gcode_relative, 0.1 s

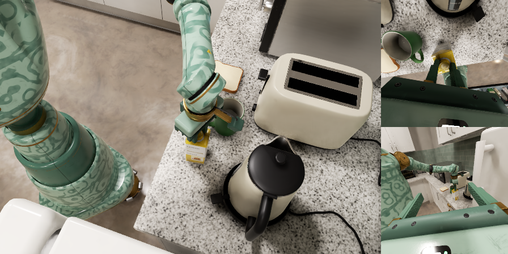R 438 -40 417, -29 96 -7, 95 29 9, 110. L 379 430 140, -1 1 -100, 36 -93 -1, 26. Camera 660 262 816, -40 21 -89, 44 90 1

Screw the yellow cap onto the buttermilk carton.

T2 G91 G1 X0.0 Y0.9 Z-2.0 A0.0 B0.5 C-2.8 S16.3
